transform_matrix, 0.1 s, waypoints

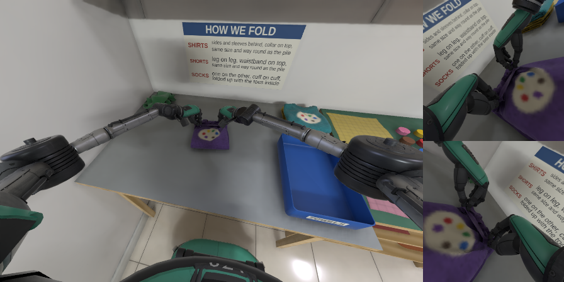R 667 43 42, 23 16 -96, 77 57 28, 1, tips 16 43 124, 22 58 125, 4 60 126, -13 53 121, -28 55 109. L 653 168 43, 22 -16 -96, -78 56 -28, 0, tips 14 -41 125, 22 -51 126, 4 -54 125, -12 -47 121, -27 -49 109. Base. Head 9 43. Camera 128 12 529, 64 11 -76, 15 -99 -2
right matrix: -0.596 0.769 0.230 0.667 0.803 0.574 0.160 0.043 -0.008 0.280 -0.960 0.042; gripper: 0.001; thumb: 0.016 0.043 0.124; index: 0.022 0.058 0.125; middle: 0.004 0.060 0.126; ring: -0.013 0.053 0.121; little: -0.028 0.055 0.109
left matrix: -0.586 -0.779 0.222 0.653 -0.810 0.563 -0.164 0.168 0.003 -0.277 -0.961 0.043; gripper: 0.000; thumb: 0.014 -0.041 0.125; index: 0.022 -0.051 0.126; middle: 0.004 -0.054 0.125; ring: -0.012 -0.047 0.121; little: -0.027 -0.049 0.109
base: 0.000 0.000 0.000
head: 0.151 0.751

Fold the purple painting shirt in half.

right matrix: -0.594 0.772 0.226 0.672 0.804 0.572 0.160 0.043 -0.006 0.277 -0.961 0.041; gripper: 0.000; thumb: 0.020 0.074 0.107; index: 0.020 0.041 0.119; middle: 0.005 0.049 0.122
left matrix: -0.584 -0.781 0.220 0.656 -0.812 0.561 -0.164 0.170 0.005 -0.274 -0.962 0.040; thumb: 0.019 -0.074 0.108; index: 0.019 -0.030 0.116; middle: 0.004 -0.047 0.121; ring: -0.012 -0.047 0.122; little: -0.028 -0.050 0.109
head: 0.149 0.750
